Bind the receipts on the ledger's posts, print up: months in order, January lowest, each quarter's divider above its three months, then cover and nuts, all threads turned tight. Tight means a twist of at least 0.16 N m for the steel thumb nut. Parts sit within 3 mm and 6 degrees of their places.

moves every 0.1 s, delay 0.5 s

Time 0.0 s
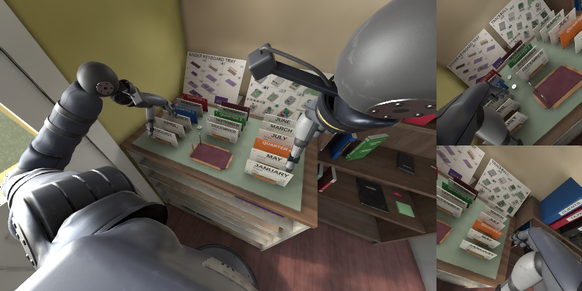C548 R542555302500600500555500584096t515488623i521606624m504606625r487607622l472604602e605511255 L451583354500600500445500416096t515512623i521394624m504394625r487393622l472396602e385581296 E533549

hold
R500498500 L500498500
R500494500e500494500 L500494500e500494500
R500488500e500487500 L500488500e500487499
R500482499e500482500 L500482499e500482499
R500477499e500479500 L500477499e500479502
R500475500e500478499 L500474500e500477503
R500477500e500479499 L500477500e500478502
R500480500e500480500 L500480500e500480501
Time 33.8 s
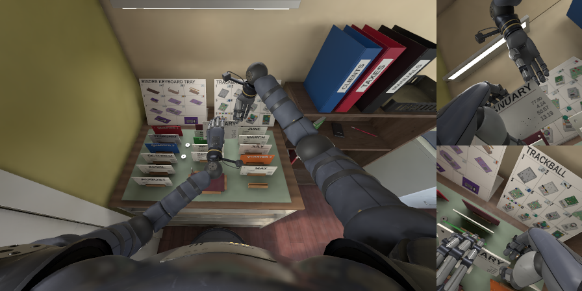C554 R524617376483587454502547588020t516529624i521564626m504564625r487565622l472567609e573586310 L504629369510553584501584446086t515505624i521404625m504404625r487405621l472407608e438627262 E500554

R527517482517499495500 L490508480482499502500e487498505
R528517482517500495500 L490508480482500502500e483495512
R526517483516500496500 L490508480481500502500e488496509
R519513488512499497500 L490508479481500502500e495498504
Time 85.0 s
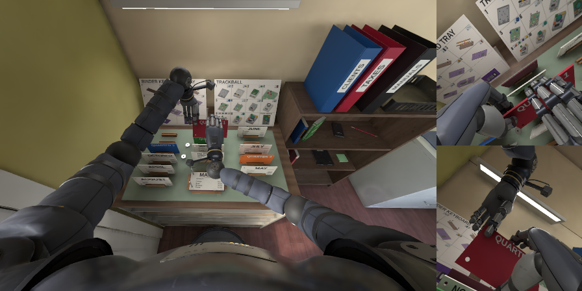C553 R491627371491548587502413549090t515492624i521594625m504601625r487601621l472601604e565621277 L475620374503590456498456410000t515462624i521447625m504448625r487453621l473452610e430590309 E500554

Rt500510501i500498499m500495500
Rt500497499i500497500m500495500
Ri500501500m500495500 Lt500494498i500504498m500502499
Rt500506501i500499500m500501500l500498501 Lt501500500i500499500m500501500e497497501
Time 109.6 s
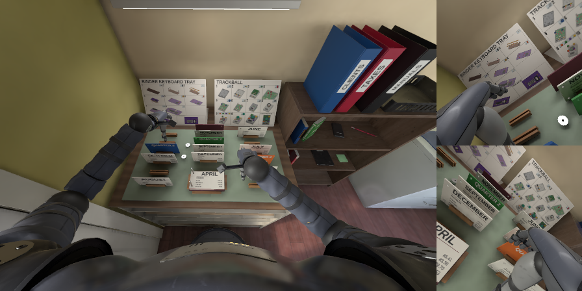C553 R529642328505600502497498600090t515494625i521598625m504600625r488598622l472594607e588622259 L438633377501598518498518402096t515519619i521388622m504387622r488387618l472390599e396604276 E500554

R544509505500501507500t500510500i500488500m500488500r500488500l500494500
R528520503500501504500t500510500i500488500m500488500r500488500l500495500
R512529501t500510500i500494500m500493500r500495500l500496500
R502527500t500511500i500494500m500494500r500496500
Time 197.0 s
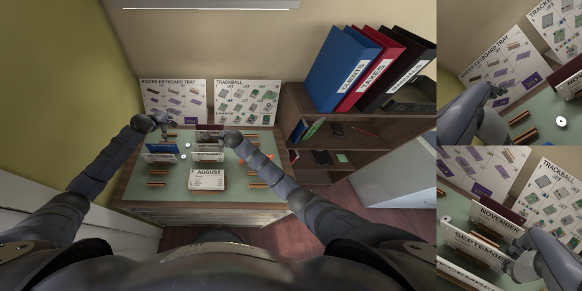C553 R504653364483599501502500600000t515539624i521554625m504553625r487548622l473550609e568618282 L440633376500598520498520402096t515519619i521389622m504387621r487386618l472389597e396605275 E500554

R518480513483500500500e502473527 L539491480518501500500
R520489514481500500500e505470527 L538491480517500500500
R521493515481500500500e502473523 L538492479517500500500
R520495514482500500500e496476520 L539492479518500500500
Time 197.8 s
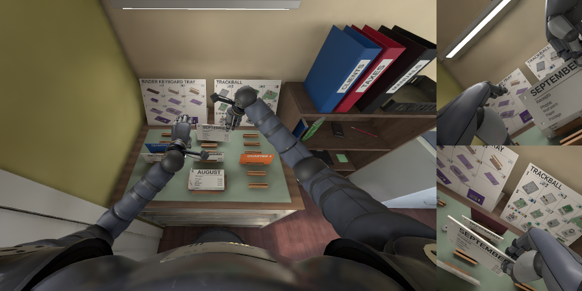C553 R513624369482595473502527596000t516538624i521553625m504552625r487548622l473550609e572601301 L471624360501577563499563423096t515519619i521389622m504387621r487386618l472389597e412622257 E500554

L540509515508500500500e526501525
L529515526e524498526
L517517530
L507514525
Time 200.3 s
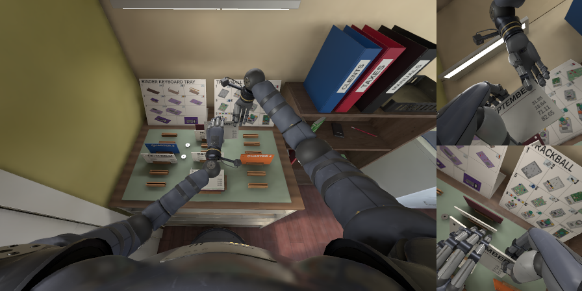C553 R521622374482586451502550587000t516538624i521553625m504552625r487548622l473550609e571588310 L505629371515552584500585447093t515513623i521407625m504403625r487407621l473407608e437626264 E500554

Rt500498500i500502500m500502500r500503500l500503500
Rt500497500i500504500m500504500r500504500l500504500
Rt500495500i500506500m500507500r500508500l500507500
Rt500492500i500508500m500510500r500515501l500515500
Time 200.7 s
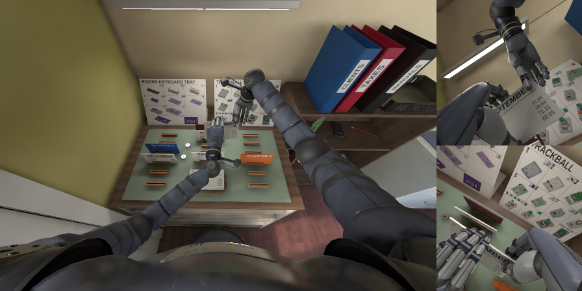C553 R521622374482586451502550587000t516538624i521554625m504552625r487548622l473550609e571588310 L505629371515552584500585447089t515512623i521409625m504408625r487411621l474414610e437626264 E500554

Rr500512500l500513500
Rt500498500r500508500
hold
hold
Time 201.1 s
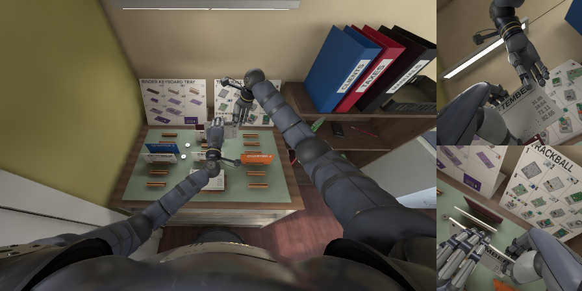C553 R521622374482586452502550587004t515535624i521556625m504554626r488550622l473552609e571588310 L505629371515552584500585447088t515512623i521409625m504409625r487410621l473417611e437626264 E500554

hold
R501497501
R502491505e503489506
R506486507501500500500e509485506 L500500499499500500500
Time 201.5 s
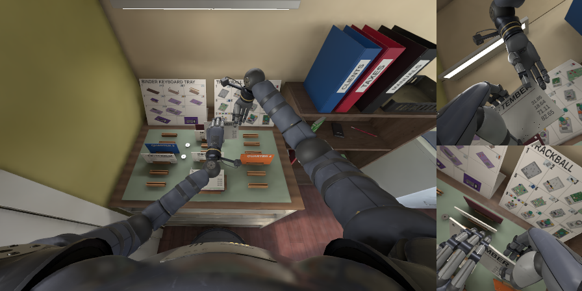C553 R521622374482586452502550587020t515528624i521564625m504564626r487564622l473566609e571588310 L505629371515552584500585447088t515512623i521409625m504409625r487410621l473417611e437626264 E500554

R515486505506500499500e518493500 L498501496497500500500
R523491499512500497500 L496502491493500501500
R528503490516499496500 L493504485489499502500
R529513483517499495500 L491505480486499503500
R528517481518499495500 L490506477483499504500
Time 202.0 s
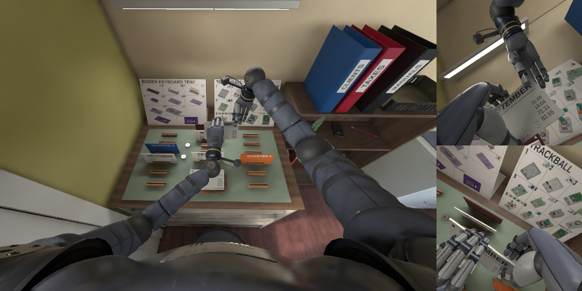C553 R521620375482586451502550587019t515530624i521564625m504564626r487565622l473567609e571586311 L505629371515552584500585447088t515512623i521409625m504409625r487410621l473417611e437627264 E500554

R528517482518499496500e535523462 L489506478482499504500
R528518482517499496500 L489508479482500503500t501495501
R528518482517499495500 L489508479483500503500
R528518482517500495500 L490507478483499504500
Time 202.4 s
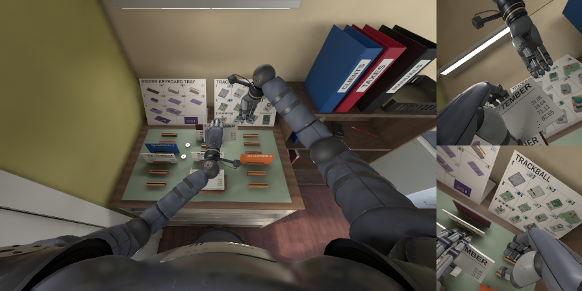C553 R530617375486593466503535594019t515530624i521564625m504564626r487565622l473567609e583587306 L503631367514561578499579439088t515512623i521409625m504409625r487410621l473417611e436627260 E500554

R525516484516500496500 L490507478482499504500e495498503
R518511488511499497500 L490508479482499504500e495498504
R510507493507499498500 L489508479482499504500
R504504498 L489508479482499504500
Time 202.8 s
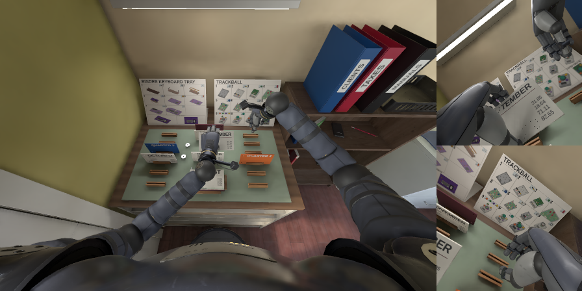C553 R543625368493599492503508600019t515530624i521564625m504564626r487565622l473567609e599597290 L498634357509580560496560420088t515512623i521409625m504409625r487410621l473417611e432628257 E500554

L489510478483500503500t499496501
L491515475485500503500
L493518474488499503500
L496516479
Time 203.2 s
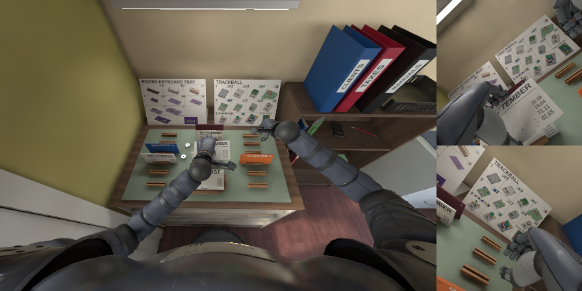C553 R554632362499599515502485599019t515530624i521564625m504564626r487565622l473567609e610600274 L493639347504593537494537407087t516511623i521409625m504409625r487410621l473416611e429627258 E500554

L498512487498500500500
L499506494499500500500
hold
hold
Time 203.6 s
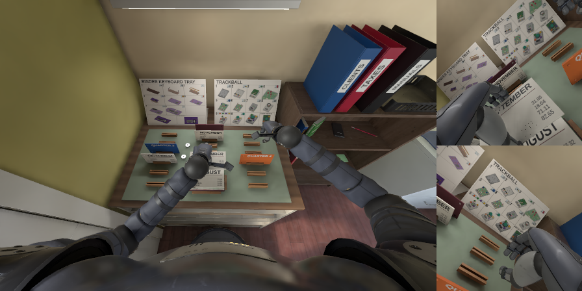C553 R555633361500598518502482598019t515530624i521564625m504564626r487565622l473567609e612600272 L489644335499599512493512401087t515511623i521409625m504409625r487410621l473416611e429627256 E500554

hold
L500501492500501500500
L500502485500502500500
L500503487
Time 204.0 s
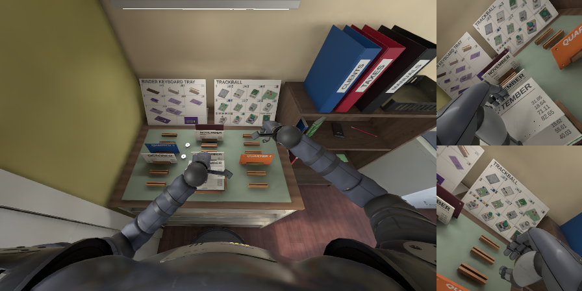C553 R555633361500598518502482598019t515530624i521564625m504564626r487565622l473567609e612600272 L487649329497600506494506400087t515511623i521409625m504409625r487410621l473416611e428628252 E500554

L500503494
L500505498
L500507500
L500508500
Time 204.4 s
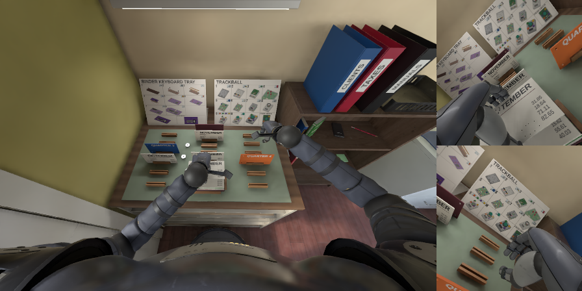C553 R555633361500598517502483598019t515530624i521564625m504564626r487565622l473567609e612600272 L487649327497600506493506400087t515511623i521409625m504409625r487410621l473416611e427628251 E500554

L500508500
hold
L500501500
L500500500
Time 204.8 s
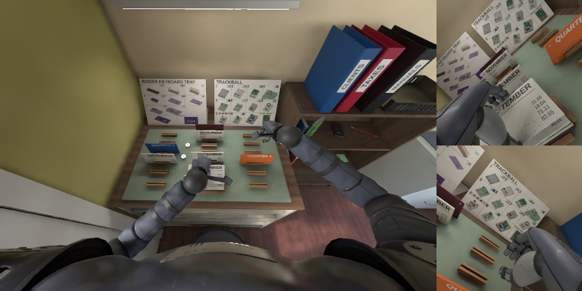C553 R555633361500598517502483598019t515530624i521564625m504564626r487565622l473567609e612600272 L488651324497600506492506400087t515511623i521409625m504409625r487410621l473416611e426628248 E500554

hold
Rt500496500i500504500m500504500r500504500l500503500
Rt500488500i500512500m500512500r500510500l500512500 L500501500e496499503
Rt500480500i500520500m500518500r500517500l499519500 L499504500e496499502
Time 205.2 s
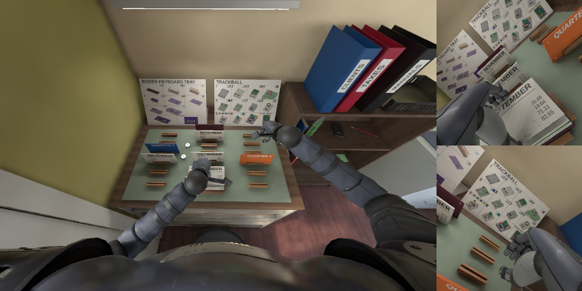C553 R555633361500598517502483598019t515530624i521564625m504564626r487565622l473567609e612600272 L488654324497600506492506400087t515511623i521409625m504409625r487410621l473415610e426628247 E500554

Rt500475500i500525500m500523500r500523500l499522498 L499509500
Rt500473500i500526500m500525500r500522501l500521495 L500514500
Rt500475497i500522497m500526498r500528497l500520491 L500516500
Rt500480494i500519494m500523495r500522496l500515492 L500515499
Rt500487495i500511495r500515495 L500509499
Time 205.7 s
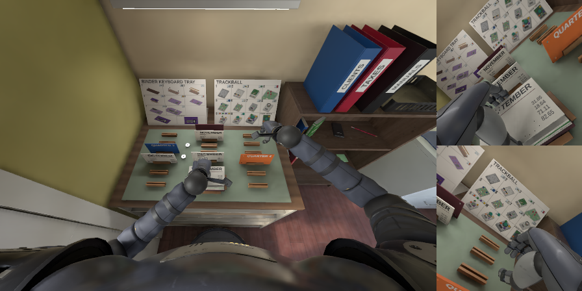C553 R555633361500598517502483598034t515522624i521572626m504572626r487572622l473575610e612600272 L487654324497600506492506400087t515511623i521409625m504409625r487410621l473415610e425628248 E500554

Ri500511495r500507497l500506496
hold
Rr500501500
Lt500497501i500503500
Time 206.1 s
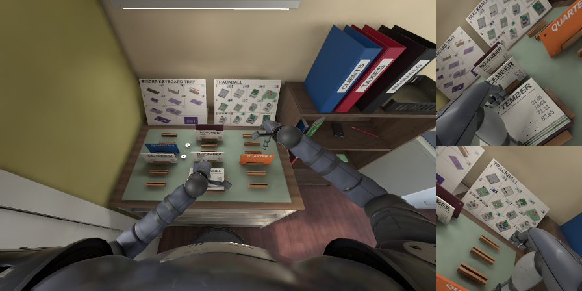C553 R555633361500598517502483598096t515490623i521603625m504603625r487603621l472602603e612600272 L487660324497600506492506400087t515511623i521409625m504409625r487410621l473415610e424628246 E500554

L500502500t500499500i500501500r500501500l500499500
L500501500t500501500i500499500m500499500r500499500
L500493500t500502500i500498500m500497500r500497500l500498499
L500481500t500503499i500496500m500496500r500496500l500497499
L500465500t500503499i500496500m500495500r500495500l500496499
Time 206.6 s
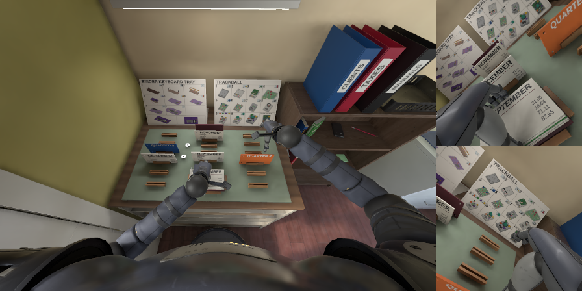C553 R555633361500598517502483598096t515481619i521611622m504614621r487614618l472610598e612600272 L487662324497600506492506400087t515511623i521409625m504409625r487410621l473415610e424628246 E500554

L498455502t500508496i500487498m500485499r500486499l499483493
L488460513t500510494i500482495m500482496r500483497l499480490e496496521
L476471525501500499500t500504497i500486495r500485496
L467483534502499499500t500499500r500491497
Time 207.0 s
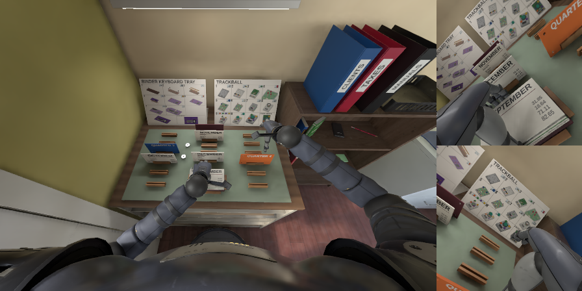C553 R555633361500598517502483598096t515480619i521611622m504614621r487614618l472611598e612600272 L487660324497600506492506400092t515514622i521407625m504407625r487408621l473414610e425628246 E500554

L463490538502499499500t502497501r500496499l500496497
L462493539503499499500t502498501
L463493539503498499500
L463493539503498500500l499497498
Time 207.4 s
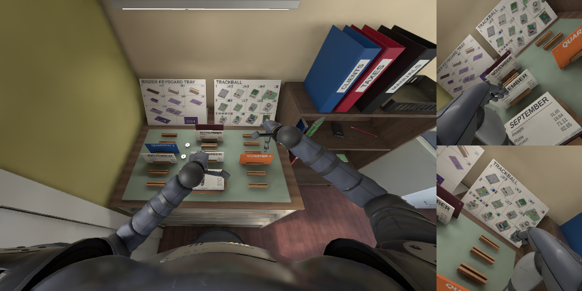C553 R555633361500598518502482598096t515480619i521611622m504614621r487614618l472611598e612600272 L484643328498600507492507401096t515522618i521391622m504391623r487392620l472395602e425628252 E500554

L463493539503499500500t498500500
L463494539503499499500
L462494539503498499500l500500499
L463493537503498499500l500501500
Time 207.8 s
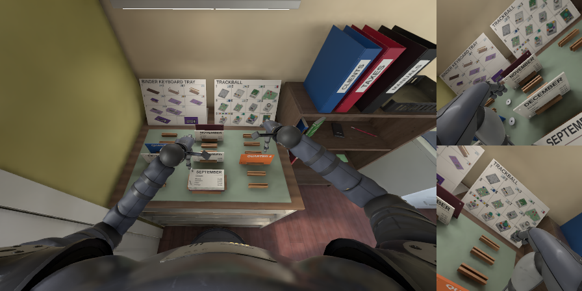C553 R555633361500598517502483598096t515480619i521611622m504614621r487614618l472611598e612600272 L468639344499599510494510401096t517520619i521388620m504387621r487386618l473391599e417623259 E500554

L466494535503499500500
L475495526502499500500
L484497516l500500501
L492498508
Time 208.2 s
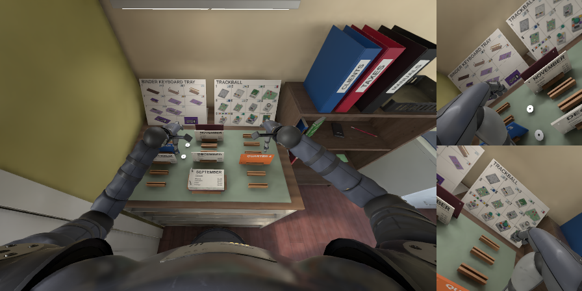C553 R555633361500598517502483598096t515480619i521611622m504614621r487614618l472611598e612600272 L452636362500599514496514401096t515519619i521388620m504387621r487386618l472389597e410618266 E500554

L498499502501500500500
hold
hold
hold
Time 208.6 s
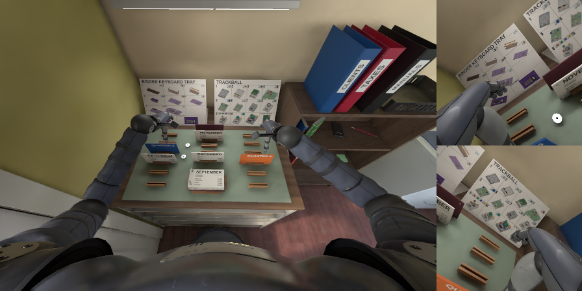C553 R555633361500598517502483598096t515480619i521611622m504614621r487614618l472611598e612600272 L439633376500599517498517401096t515519619i521388620m504387621r487386618l472389597e406613273 E500554

Le512508498
Le526516497
Ll500499499e534518497
Le537516498
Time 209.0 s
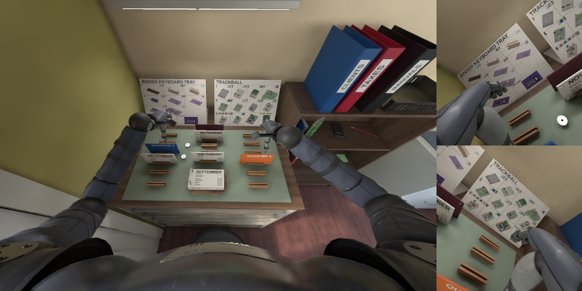C553 R555633361500598517502483598096t515480619i521611622m504614621r487614618l472611598e612600272 L438633377500598517498517402096t515519619i521388620m504387621r487386618l472390598e405612274 E500554

Le539514499
Le540511500
Le540508501
Le540505502
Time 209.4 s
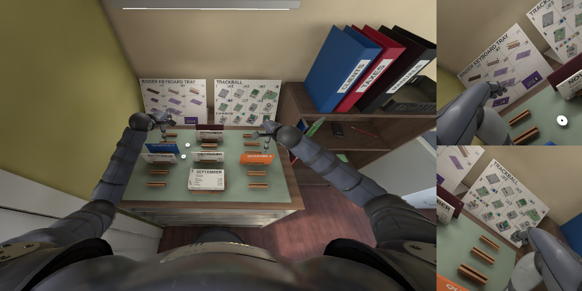C553 R555633361500598517502483598096t515480619i521611622m504614621r487614618l472611598e612600272 L438633377501598517498517402096t515519619i521388620m504387621r487386618l472390598e411616273 E500554

Le531503502
hold
hold
hold
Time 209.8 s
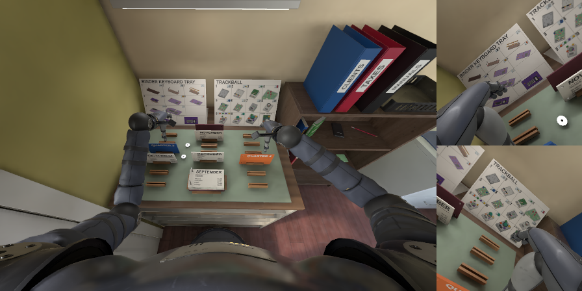C553 R555633361500598517502483598096t515480619i521611622m504614621r487614618l472611598e612600272 L438633377501598517498517402096t515519619i521388620m504387621r487386618l472391599e428622272 E500554

hold
L494502498499500500500t500498501m500501501r500502501l499501501e489500499
L487504495498500500500t500490505i500508505m500509504r500511504l500512507e475499497
L474508491496500499500t500488505i500510505m500511504r500512504l500513507e461497494
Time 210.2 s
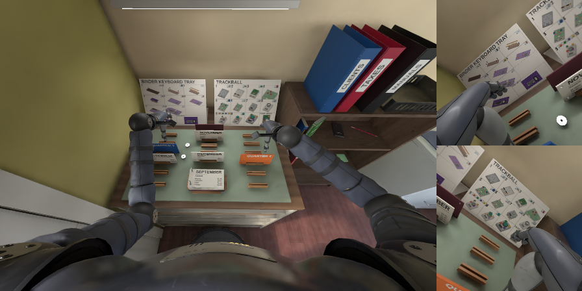C553 R555633361500598517502483598096t515480619i521611622m504614621r487614618l472611598e612600272 L438633377501598517498517402096t515519619i521388620m504387621r487386618l472391599e440623273 E500554

L463511488494500498500t500489504i500513504m500511503r500511502l500510505e461495493
L457512486493500498500t500490502i500513502m500510501r500511501l500503501
L456512486493500499500i500508499m500512500r500512500l500503502
L460517487493500499500m500512500r500512500l500510503
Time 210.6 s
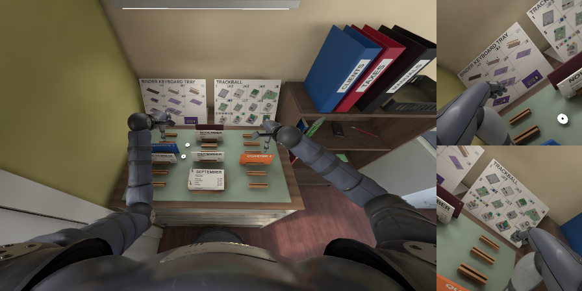C553 R555633361500598517502483598096t515480619i521611622m504614621r487614618l472611598e612600272 L436633376500599516498516401096t515519620i521388620m504388622r487387618l472392600e438623273 E500554

L467522489494500499500t500493499i500507499m500512500r500511500l500518503
L479527493t500491499i500512500m500512500r500512500l500516501
L491530497499500500500t500491499i500513500m500512500r500512500l500512500
L498526499t500489500i500512500m500512500r500512500l500512500
